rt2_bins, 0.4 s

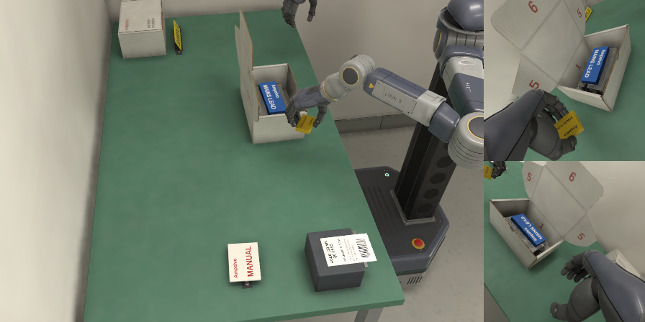R 358 -244 209, -1 0 -100, 94 34 -1, 50, tips 15 14 124, 21 79 126, 4 79 125, -12 80 121, -27 82 109. L 428 181 152, 0 1 -100, -82 57 1, 35, tips 16 -23 124, 21 -74 125, 4 -73 126, -13 -72 122, -27 -69 109. Base. Camera 718 1130 1019, -8 -69 -72, -99 13 -1

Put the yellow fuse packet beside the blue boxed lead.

0 128 128 128 128 128 128 122 128 128 128 128 128 128 128 128 128 128 128 128 128 128 128 143 66 136 128 127 185 200 128 128 128 128 128 128 128 128 128 128 128 128 128 128 128 128 128 128
